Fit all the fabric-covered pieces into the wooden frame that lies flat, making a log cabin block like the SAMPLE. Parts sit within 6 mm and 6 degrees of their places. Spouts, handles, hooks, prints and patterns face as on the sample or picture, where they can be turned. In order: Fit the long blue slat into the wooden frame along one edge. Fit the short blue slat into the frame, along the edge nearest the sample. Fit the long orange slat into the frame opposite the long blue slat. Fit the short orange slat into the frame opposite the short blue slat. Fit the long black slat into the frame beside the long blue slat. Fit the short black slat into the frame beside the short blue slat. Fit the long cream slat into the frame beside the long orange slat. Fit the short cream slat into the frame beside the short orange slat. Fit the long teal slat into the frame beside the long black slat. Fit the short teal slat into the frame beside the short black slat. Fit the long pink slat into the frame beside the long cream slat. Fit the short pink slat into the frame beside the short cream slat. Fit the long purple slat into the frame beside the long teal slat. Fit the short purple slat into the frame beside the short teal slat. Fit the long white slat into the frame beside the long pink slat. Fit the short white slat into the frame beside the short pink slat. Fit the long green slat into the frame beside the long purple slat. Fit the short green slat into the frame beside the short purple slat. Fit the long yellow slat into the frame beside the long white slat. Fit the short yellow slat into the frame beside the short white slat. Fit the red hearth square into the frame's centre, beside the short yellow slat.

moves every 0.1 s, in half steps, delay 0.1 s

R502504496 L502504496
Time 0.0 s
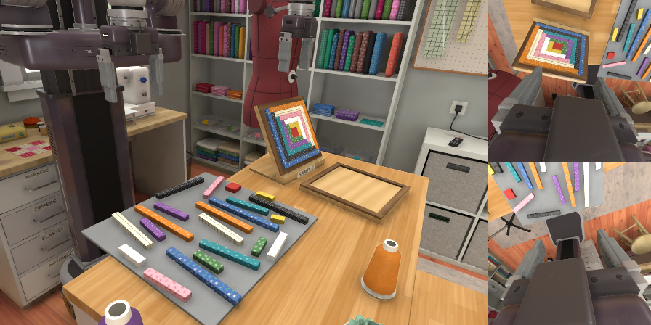C525 R447539411501600500435500424094e420424422 L537529472501600500434500425094e493430489

B500500497
B500501490
B501503481
B502505471
L506502498 B502506462
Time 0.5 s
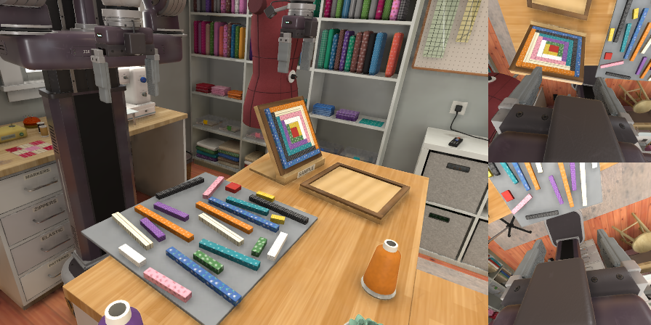C525 R445539410501600500432500427094e419424421 L537529467501600500431501428094e493430487

B503507453
B503508445
B504509438
B506510431
B507511426
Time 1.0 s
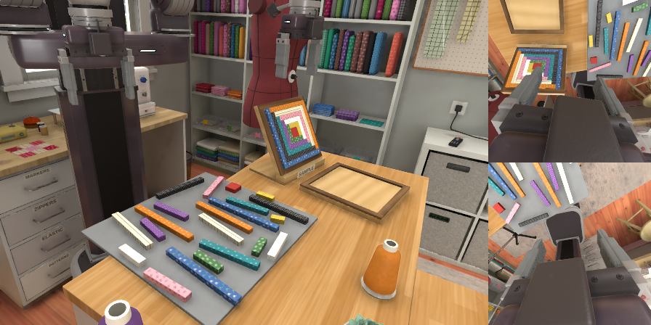C525 R432539403501600500418501442094e410424422 L534529440501600500418501443094e495430473

B506511424
B504512421
B503512420
B504511420
B505510420
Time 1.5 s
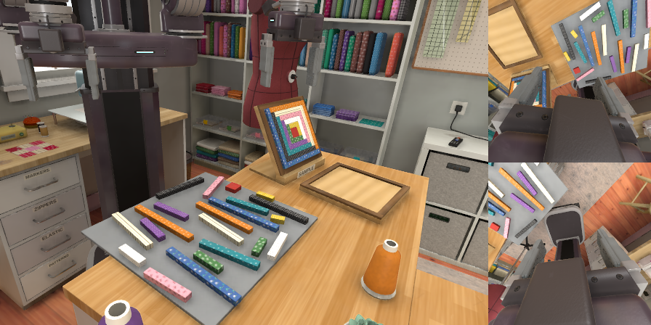C525 R414539401501600499405500468094e399423426 L523529407501600499405501469094e495429450

B505510422
B504511426
B504511429
B504509435
B503508441
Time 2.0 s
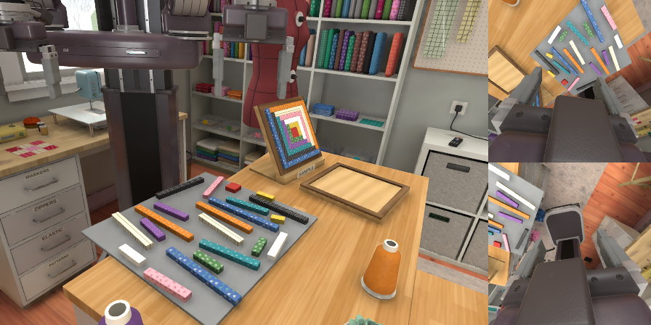C525 R396539403501600499400501496094e388423432 L502529379501600499400501497094e487429427

B503507449
B503506458
B502505466
B501504475
B500503485
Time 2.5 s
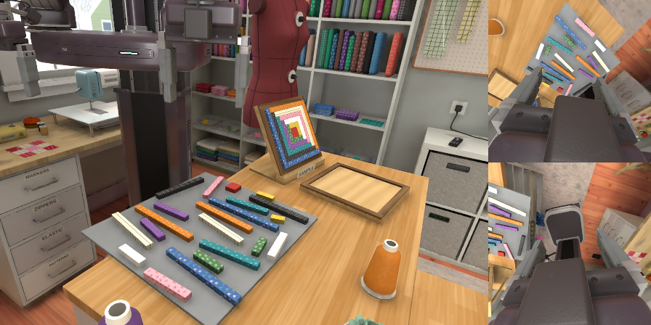C525 R386539407500600499401501513094e382423437 L486529365501600499401501514094e478429414

B499502494
B490504499
B476510500
B463517500
B457520499
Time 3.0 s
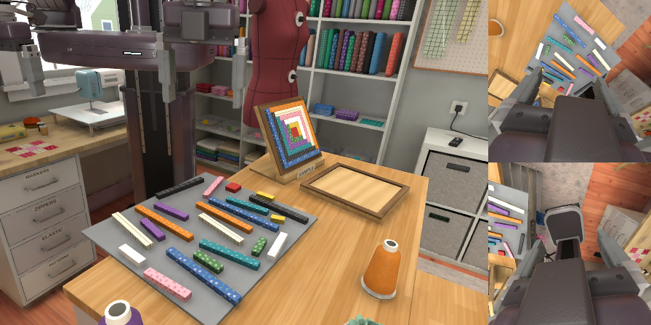C525 R388540412501600500401501515094e384423442 L487529368501600500401501516094e480429417

B459518499
B468514500
B484507500
hold
hold
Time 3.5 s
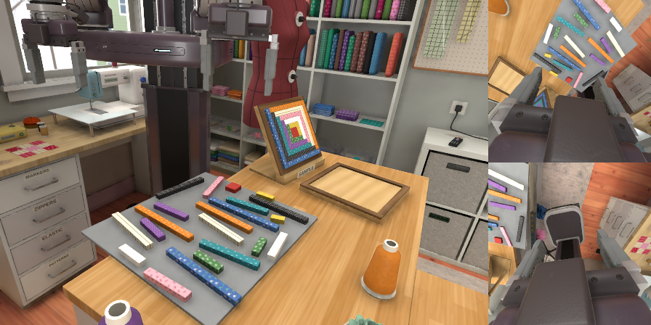C525 R399538429500600499401500515094e394423458 L499529386500600499401500516094e490429432

hold
hold
hold
hold
hold
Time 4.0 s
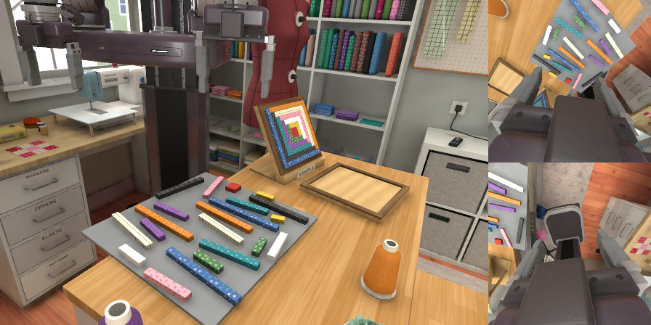C525 R398539428500600499401500515094e394423458 L498529384500600499401501516094e490429432

hold
hold
L502504496
R502508498 L502508498
R502518498e494502523 L502520498e494494525
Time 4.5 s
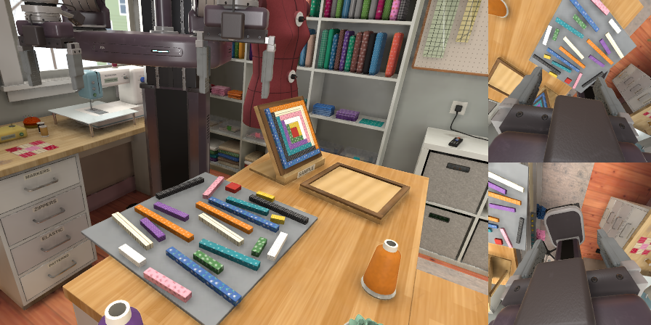C525 R398539428500600499401501515094e394423458 L498529384500600499401501516094e490429432

R502532496e494518525 L502534496e494510525
R502546496e494528523 L504546496e494522525
R504554496e495534514 L504554494e494526521
R502552498e495532516 L502554494e494526521
R502546498e494530521 L502548496e494522523
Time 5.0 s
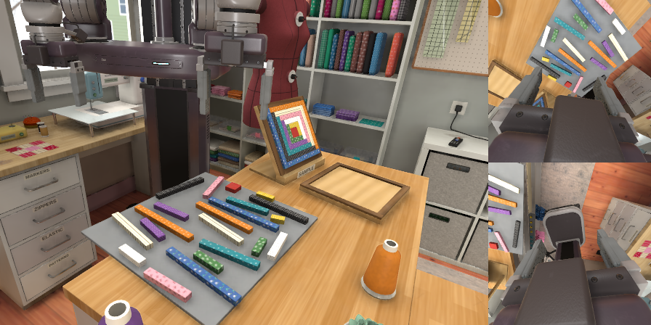C525 R398550428500600499401500515094e394432457 L498540384500600499401501516094e490438432

R502542498e494528523 L502542498e494520525
R502544496e494528521 L502544498e494520523
R502544496e494528521 L502544496e494522523
R502544496e494528523 L502544496e494522523
R502544498e494528523 L502546496e494522523
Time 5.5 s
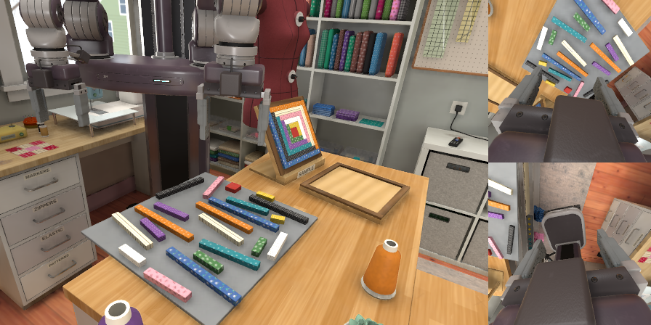C525 R398561428500600499401501515094e394444456 L498551384500600499401501516094e490449432

R502544498e494528521 L502546496e494522523
R502540498e494526523 L502540496e494520525
R502530496e492520531 L502530496e492514529
R502518496e492508531 L502518496e492502529
Re494494525
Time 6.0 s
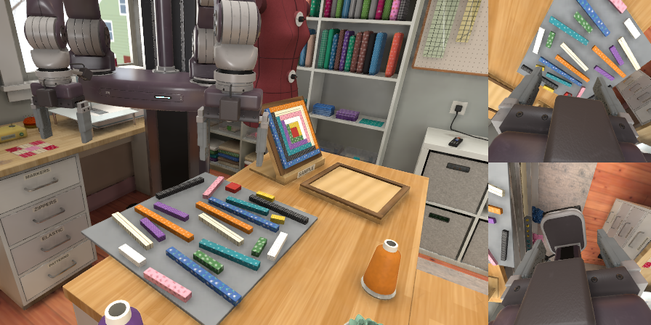C525 R398571428500600499401500515094e394454457 L498561384500600499401501516094e490460432

hold
hold
hold
L504512502500492500460
L507522508500484500460
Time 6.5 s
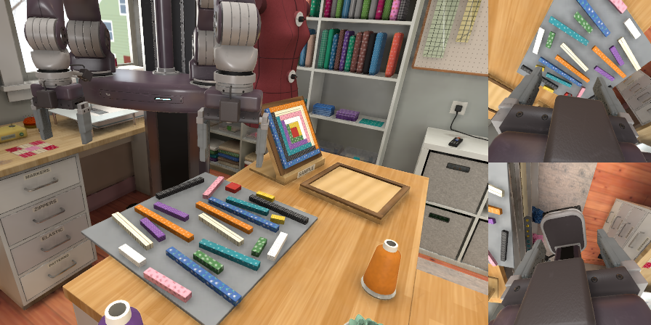C525 R398571428500600499401500515094e394455458 L498561384501600499401501515094e490461432

L511534513500474500460
L513542517500466500466
L513544519500464500500
L513544519500464502500
R502502498 L513544519500464502500
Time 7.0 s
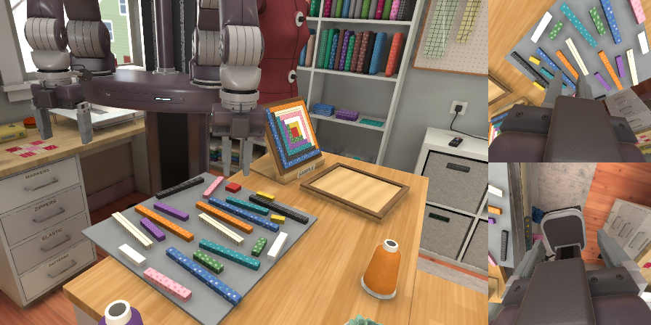C525 R398571428500600499401501515094e394455458 L500570389500600499401500487027e492463431

L515544519500464500500
L513544519500464500500
L513544519502462500500
L513544517500462500500
L513544517500464500500
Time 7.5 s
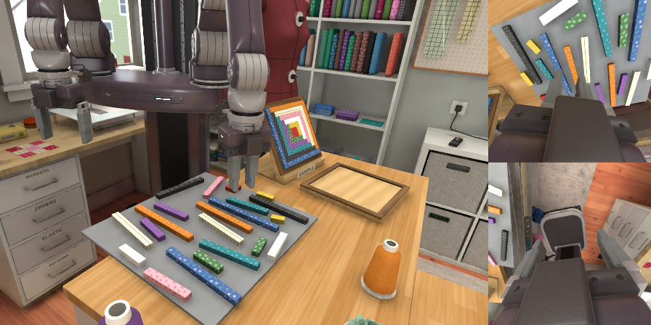C525 R398571428500600499401501515094e394455458 L504581395500600499411500454027e495468429

L513544519500464500500
L516544521500464500500
L515544519500464500500
L513542517500466500500
L511536513500472500500
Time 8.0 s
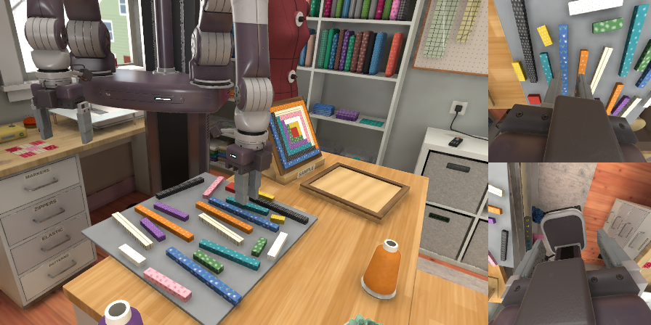C525 R398571428500600499401501515094e394455458 L507592401500600499432499427027e499474426

L509526509500480500500
L504514504500488500500
L502506500
hold
hold
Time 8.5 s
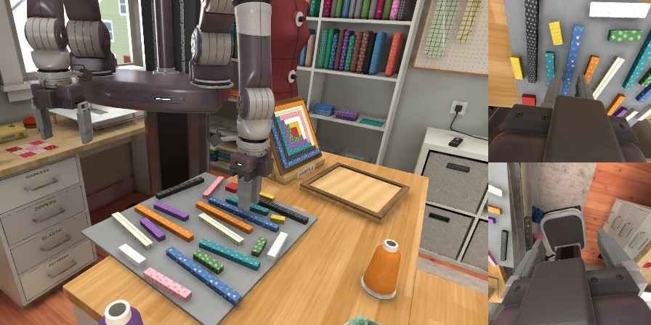C525 R398571428500600499401501515094e394455458 L508596403500600499442499418027e501477425

hold
hold
L504506494
L504508494
L504508494
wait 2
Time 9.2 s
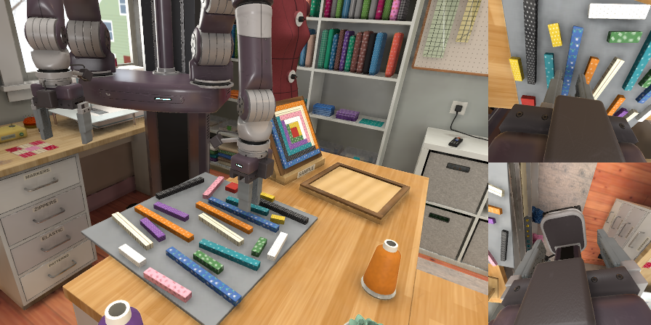C525 R398571428500600499401500515094e394455458 L508597403500600499442499419027e501478424

hold
L500516498502500500500
L498528500
L498532498
L500528498
L500522498
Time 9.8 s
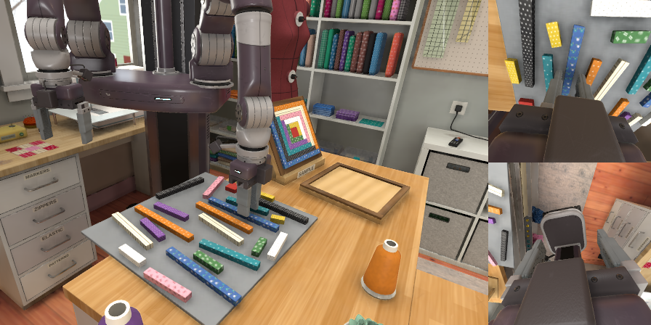C525 R398571428500600499401501515094e394455458 L508601403500600500442500419027e502481423

L502514498
L502508496
hold
hold
L502504498500500500473
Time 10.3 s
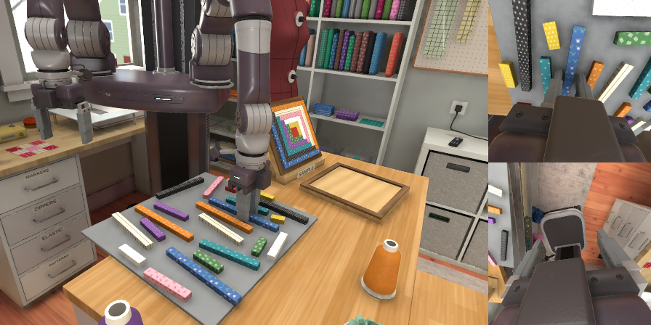C525 R398571428500600499401501515094e394455458 L508604403500600500442500419027e502483422

hold
hold
hold
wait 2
L502492496
L502480498
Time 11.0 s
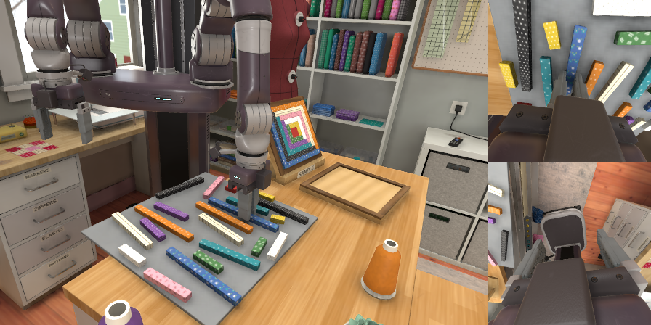C525 R398571428500600499401500515094e394455458 L508603403500600500442500419015e502483422

L502464498
L504456500
L522468502
L545484509502502500500
L570488519
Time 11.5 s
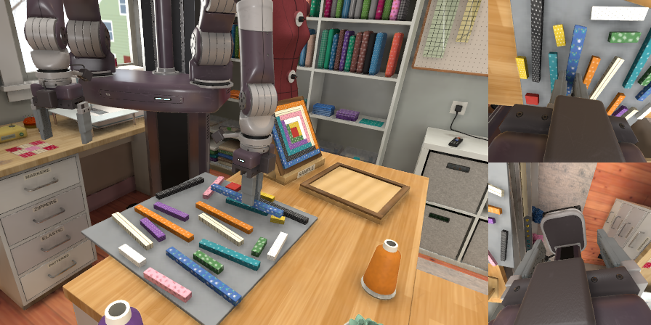C525 R398571428500600499401501515094e394455458 L511594404500600499442500419015e502476426

L588484528500504498500
L597484533
L599486535500504498500
L599488537
L597492541500504496500
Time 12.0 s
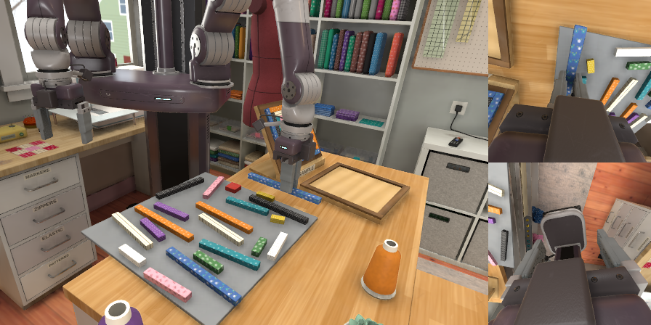C525 R398571428500600499401501515094e394455458 L534589413500600498439499421015e515473435

L597496543
L596498545502502498500
L594500547502504498500
L592502547500504496500
L592506549500504496500
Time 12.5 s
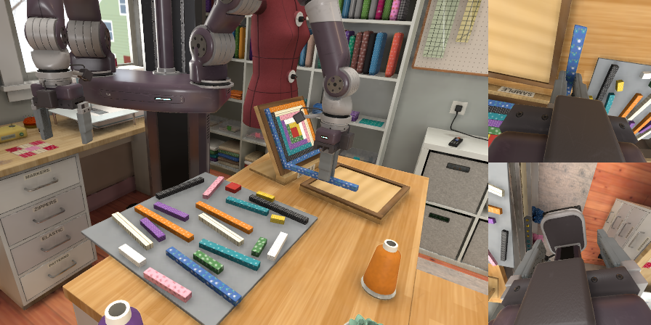C525 R398571428500600499401501515094e394455458 L559587426502600498436500423015e529474445

L592506553
L590510555500502498500
L588514556500504498500
L587516558
L587518562502504498500
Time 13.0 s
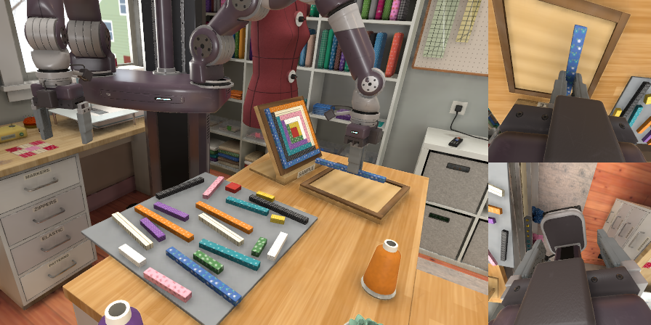C525 R398571428500600499401501515094e394455458 L583589441503600497434500425015e541480456

L585522562500504496500
L581524560
L564520549500502498500
L547516537502502498500
L525512518502502498500
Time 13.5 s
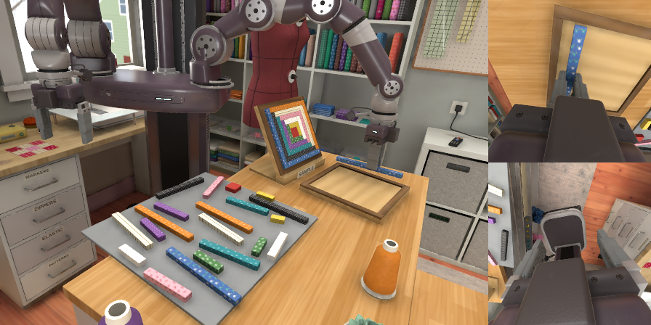C525 R398571428500600499401501515094e394455458 L602593457504600496432500426015e551490467

L510506505
L504504498
hold
L502506494
L493514480498500498500
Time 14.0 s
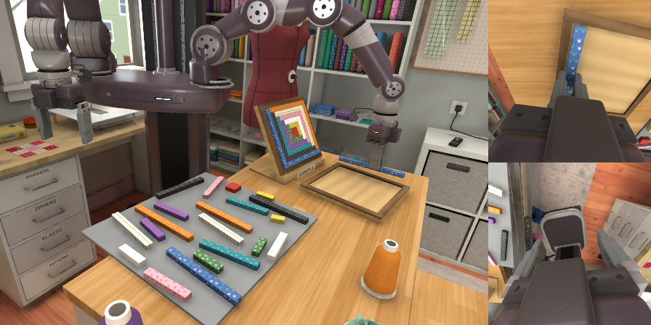C525 R398571428500600499401501515094e394455458 L604594458505600497432501427015e552492468

L486526469496500496500
L490532475496500496500
L497532490
L498522500
L496510504500500502500
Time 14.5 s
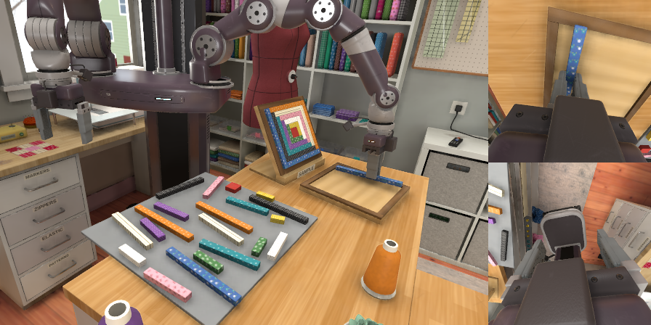C525 R398571428500600499401500515094e394455458 L601599454507600495432501427015e552494466

L498512500502500504500
L500516498507500508500
L504518498
L506514496502500502516
hold
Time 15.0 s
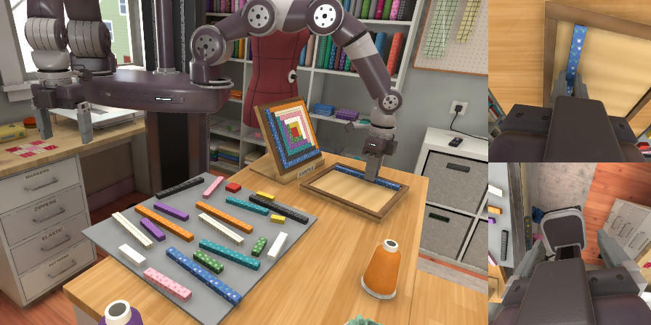C525 R398571428500600499401501515094e394455458 L601601455502600499432500427015e553497465

hold
hold
L502504500
L493502509502500502500
L483500517504500504500
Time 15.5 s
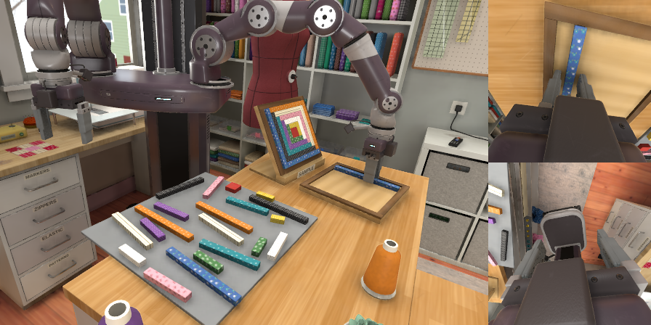C525 R398571428500600499401501515094e394455458 L601602455503600498432501427031e553498465

L491500515502500504500
L505502512
L515504511
L517506513
L519504517
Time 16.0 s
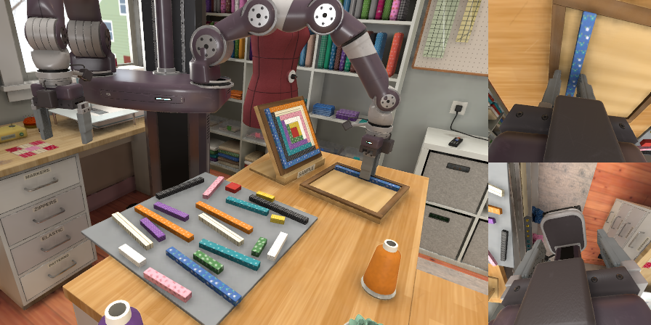C525 R398571428500600499401501515094e394455458 L600601459501600500432500427031e553497467

L519504517
L515504511
L510504503
L506504500
hold
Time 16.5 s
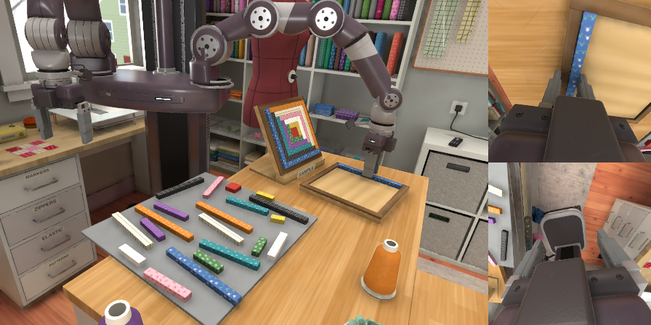C525 R398571428500600499401501515094e394455458 L603601462500600500432500427031e555499469

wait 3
L504504500
hold
hold
L497500492
L491494487
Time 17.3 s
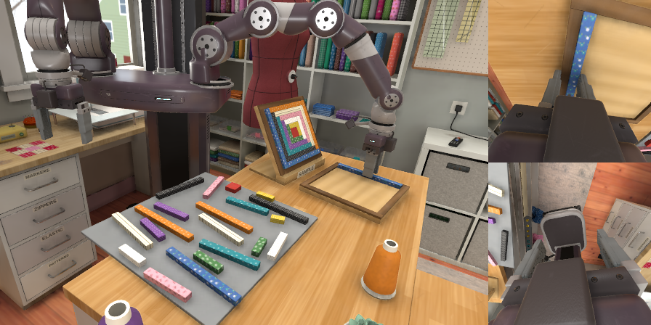C525 R398571428500600499401501515094e394455458 L603601462500600500432500427031e555499470

L491478487
L493468486
L486472479
L474482468500500500500
L452486447
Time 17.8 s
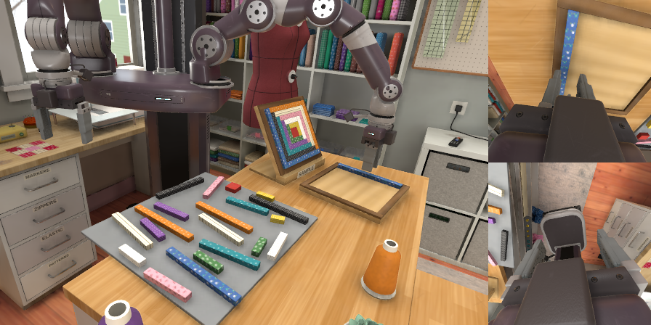C525 R398571428500600499401500515094e394455458 L599594458501600500432500427031e552492468

L437486429498500498500
L428488419
L426490419498498498500
L426490419498498498500
L426492419
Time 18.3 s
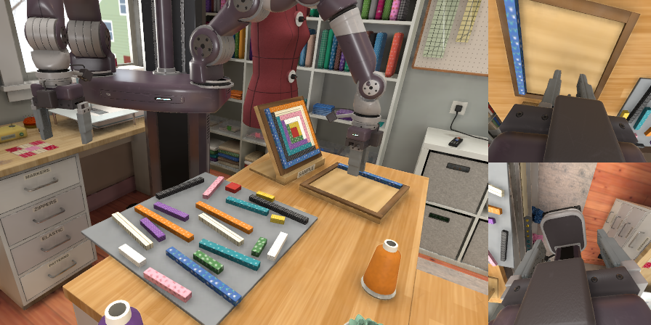C525 R398571428500600499401500515094e394455458 L581590439504600498433501426031e542482457

L426494419496500500500
L426496417496498498500
L426498415496498498500
L426500417
L426502417498500500500
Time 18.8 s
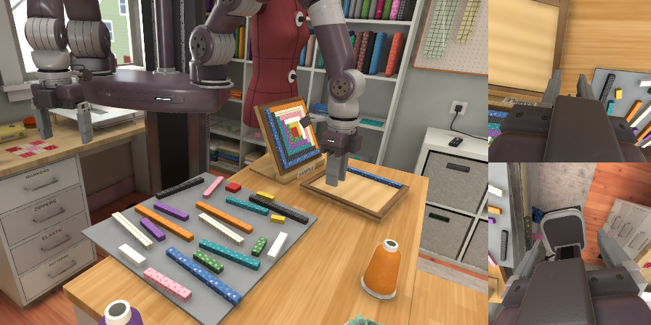C525 R398571428500600499401500515094e394455458 L560588418506600496433501425031e529476444

L426504417496500498500
L424504415
L424506415496498498500
L426508415
L428510417496500500500
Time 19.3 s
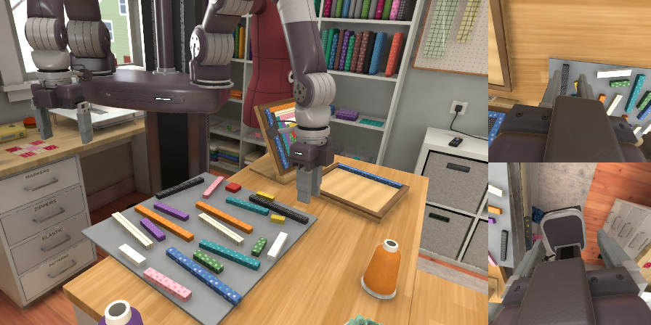C525 R398571428500600499401500515094e394455458 L539588397509599494434501425031e516476432

L426512415496500498500
L426514415
L426516415498500498500
L426518415
L426520415496498498500
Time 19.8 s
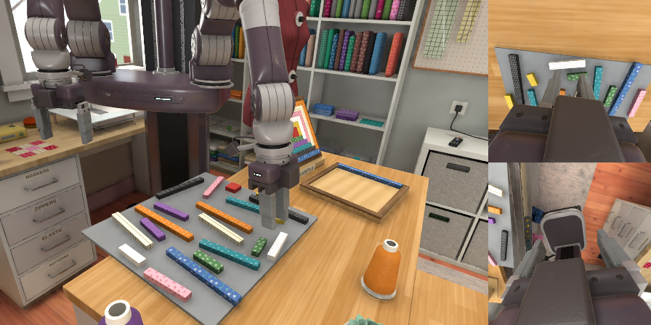C525 R398571428500600499401500515094e394455458 L518590375511599492434501425031e502482420

L426522415
L426522415496500498500
L428524417496500498500
L443522430
L460518449496500500500
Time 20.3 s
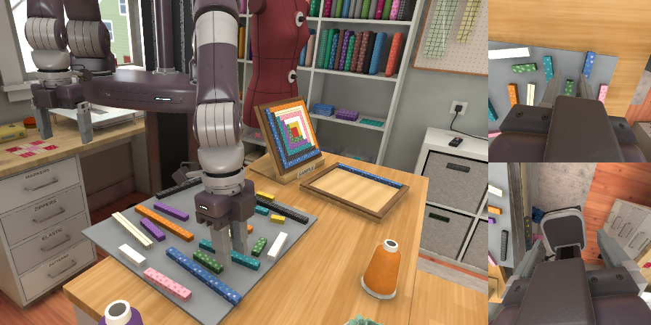C525 R398571428500600499401500515094e394455458 L498595355513599490435501424031e488494411

L480512469
hold
L501504492
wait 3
L501504492
hold
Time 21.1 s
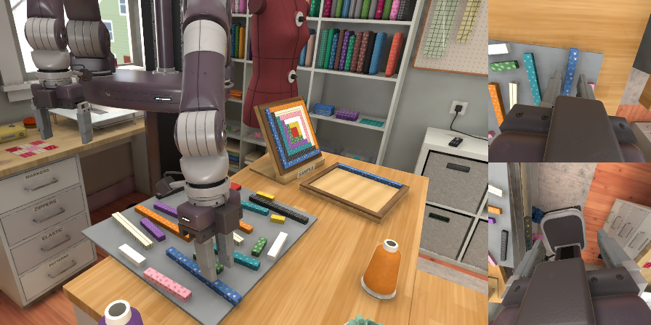C525 R398571428500600499401501515094e394455458 L494596350513598488435500424031e485500408

hold
L502506494
hold
hold
L500520496
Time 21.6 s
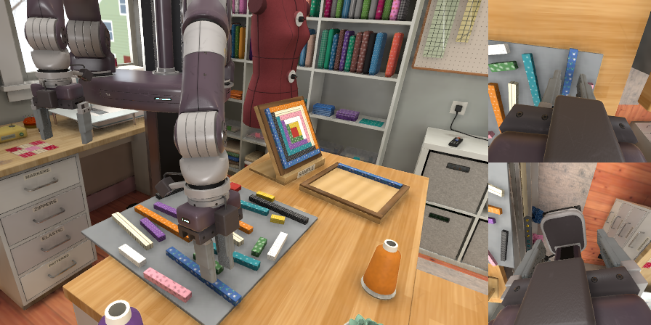C525 R398571428500600499401501515094e394455458 L494596350513598488435499424031e485500408

L500534494
L500538494
L502532494
L502524494
L502516496
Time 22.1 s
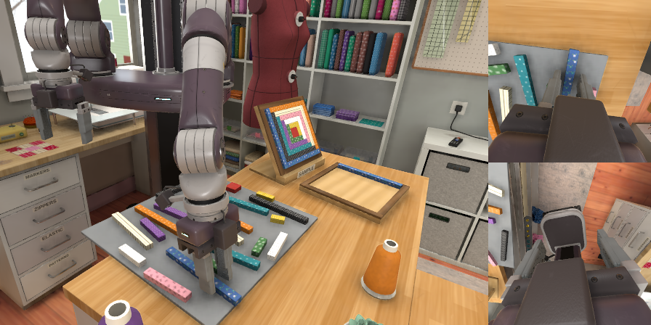C525 R398571428500600499401501515094e394455458 L494603350513598488435500424031e485505407

L502508494
hold
L502504494500500500469
hold
hold
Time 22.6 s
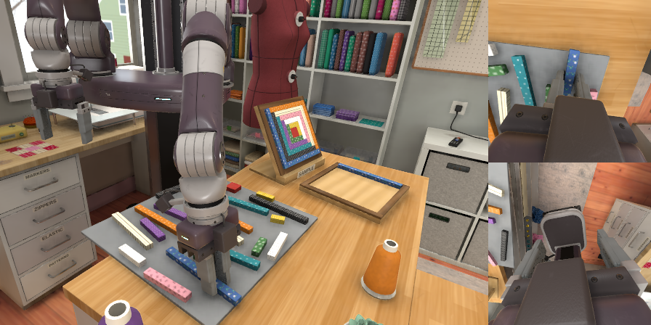C525 R398571428500600499401501515094e394455458 L494604350513598488435499424015e485506407

hold
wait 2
L502494494
L502480496
L502464496
L504458500502498500500
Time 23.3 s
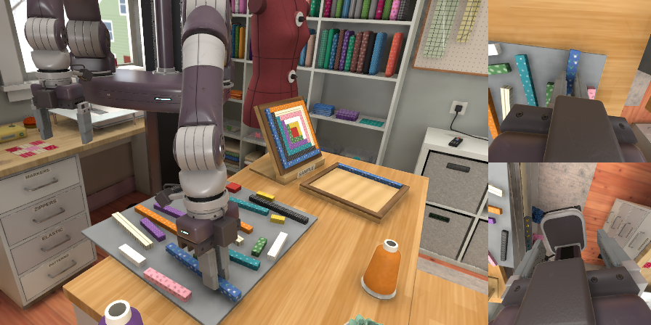C525 R398571428500600499401500515094e394455458 L494601350513598488435499424015e485504407

L515468513502492500500
L530484532502486502500
L548490555502476504500
L559488572502468504500
L566488581502466504500
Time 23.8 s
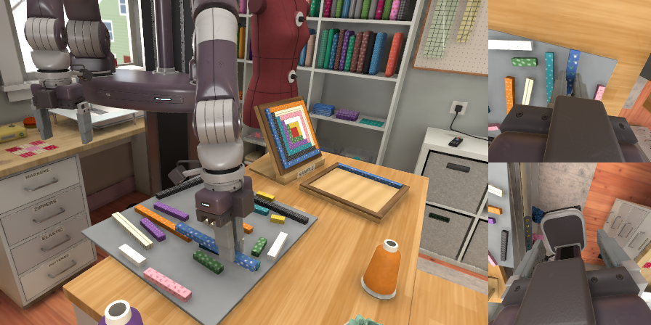C525 R398571428500600499401501515094e394455458 L501593360513599490446499416015e488493411

L566490583502466504500
Re494488523 L566492583502466504500e537432545
L568492583502466502500
L568494583502466502500
L568496583502466502500
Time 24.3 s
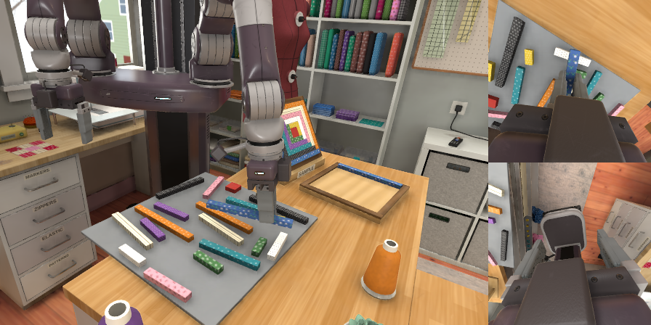C525 R398571428500600499401501515094e394455458 L519589383512599494475497403015e500480421

L568498585504464502500
L568500583504466502500
L568502583502466500500
L568502583502466500500
L568504583504466500500
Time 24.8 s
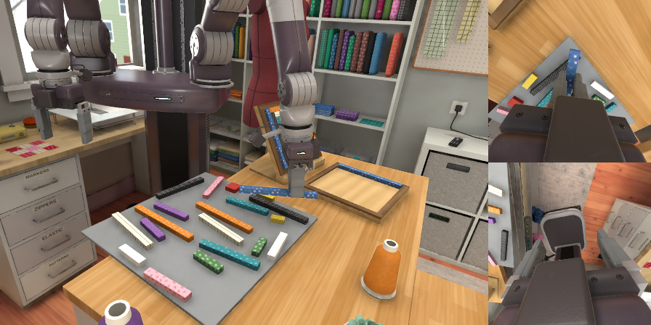C525 R398571428500600499401501515094e394455458 L537588406511599499506498400015e512474432

L568506583504466500500
L568510583502466500500
L570510585502464500500
L570512583504464498500
L570514583504466498500
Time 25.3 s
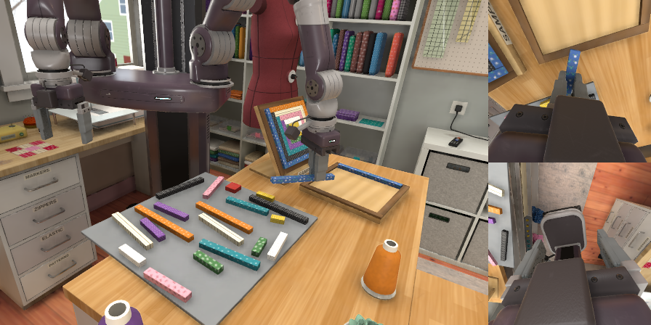C525 R398571428500600499401501515094e394455458 L554589430510599503538499407015e524473444

L568516583504466498500
L568516583504466498500
L570518585504466496500
L568520581502466496500
L555518566502474498500
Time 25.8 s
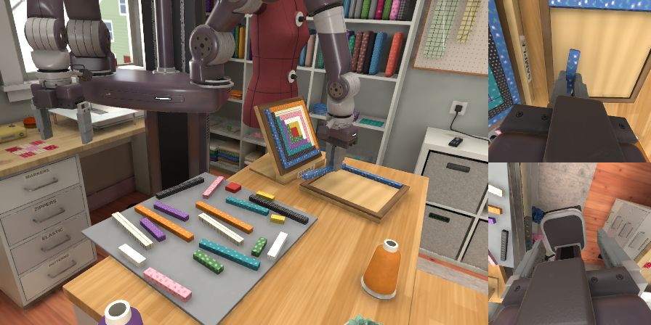C525 R398571428500600499401501515094e394455458 L572593453510599508565500424015e536477458

L542514547504482498500
L524510524504490498500
hold
L504504498500498500500
hold
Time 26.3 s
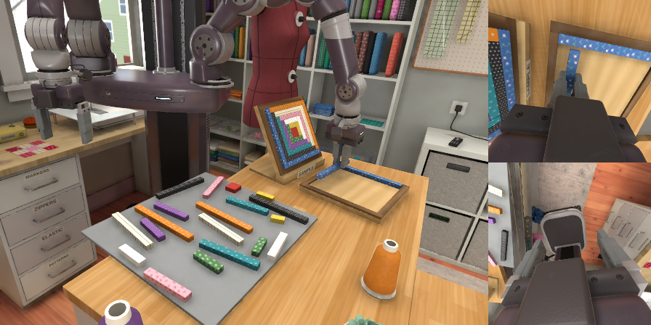C525 R398571428500600499401501515094e394455458 L579595462510599510573500432015e541480464

hold
hold
hold
L502504500
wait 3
L500512496500502500500
